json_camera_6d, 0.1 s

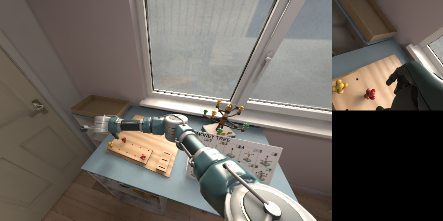R -298 144 696, 5 74 67, -14 -66 74, 30, tips 15 16 124, 15 78 125, 6 43 74, -10 40 66, -21 39 60. Base. Head -30 40. Camera 1616, 0 -76 -64
{"arm": {"position": [-0.298, 0.144, 0.696], "rotation": [-0.990, 0.126, -0.070, -0.136, -0.655, 0.743], "gripper": 0.030, "thumb": [0.015, 0.016, 0.124], "index": [0.015, 0.078, 0.125], "middle": [0.006, 0.043, 0.074], "ring": [-0.010, 0.040, 0.066], "little": [-0.021, 0.039, 0.060]}, "base": [0.000, 0.000, 0.000], "head": [-0.524, 0.697]}

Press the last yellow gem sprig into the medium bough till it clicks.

{"arm": {"position": [-0.344, 0.167, 0.703], "rotation": [-0.984, 0.145, -0.104, -0.175, -0.658, 0.732], "gripper": 0.030, "thumb": [0.015, 0.016, 0.124], "index": [0.015, 0.078, 0.125], "middle": [0.006, 0.043, 0.074], "ring": [-0.010, 0.040, 0.066], "little": [-0.021, 0.039, 0.060]}, "base": [0.000, 0.000, 0.001], "head": [-0.523, 0.697]}
